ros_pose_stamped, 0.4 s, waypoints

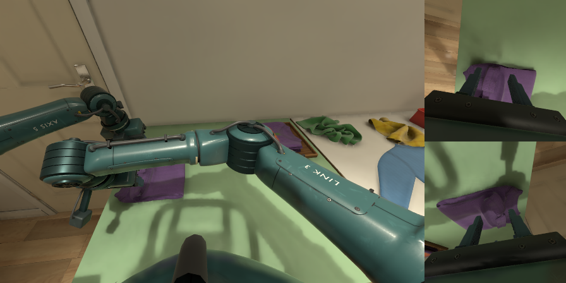R 396 201 868, 44 0 -90, 0 100 0, 53. L 543 208 869, 22 -13 -97, -2 -99 13, 54. Base. Head -6 40. Camera 114 -8 1243, 76 -7 -65, -10 -100 0
right_pose: {position: {x: 0.3960, y: 0.2012, z: 0.8681}, orientation: {x: 0.002, y: 0.974, z: 0.001, w: 0.228}}
right_gripper: {position: 0.0532}
left_pose: {position: {x: 0.5433, y: 0.2084, z: 0.8689}, orientation: {x: 0.992, y: -0.002, z: 0.109, w: 0.066}}
left_gripper: {position: 0.0545}
base: {forward: 0.0000, left: 0.0000, turn_left: 0.000}
head: {pan: -0.098, tilt: 0.701}

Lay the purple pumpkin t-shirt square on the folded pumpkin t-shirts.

right_pose: {position: {x: 0.3957, y: 0.1928, z: 0.8694}, orientation: {x: 0.003, y: 0.976, z: 0.001, w: 0.219}}
left_pose: {position: {x: 0.5423, y: 0.2005, z: 0.8698}, orientation: {x: 0.992, y: 0.001, z: 0.109, w: 0.061}}
left_gripper: {position: 0.0575}
